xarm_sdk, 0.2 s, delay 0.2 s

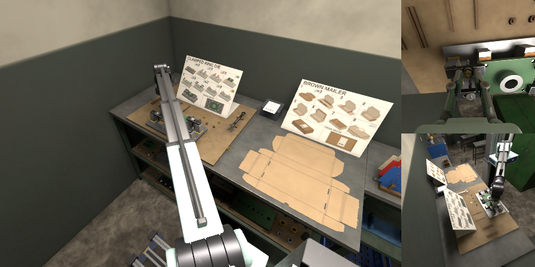R 705 -556 125, 0 0 -100, -100 7 0, 25. Base. Camera 1 102 792, 41 -59 -70, -83 -56 0
arm.set_servo_cartesian([704.7, -556.4, 125.1, 179.8, 0.0, -93.8])
arm.set_gripper_position(217)
base.move(0.0, 0.0, 0.0)

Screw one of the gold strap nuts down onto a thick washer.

arm.set_servo_cartesian([704.7, -556.3, 125.1, 179.8, 0.0, -84.8])
arm.set_gripper_position(95)
base.move(0.2, 0.0, 0.0)
